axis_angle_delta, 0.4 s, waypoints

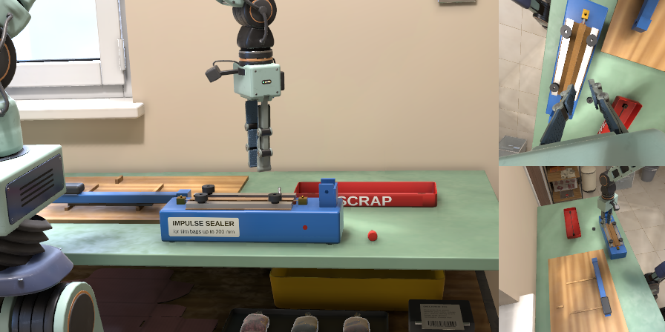R 424 -364 146, 0 1 -100, 85 52 0, 33. Base. Camera -1110 -613 504, 96 17 -23, 16 -99 -5

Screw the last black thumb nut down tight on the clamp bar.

position: 5.1 -8.2 -6.5; rotation: -0.01 -0.03 1.00 27.4
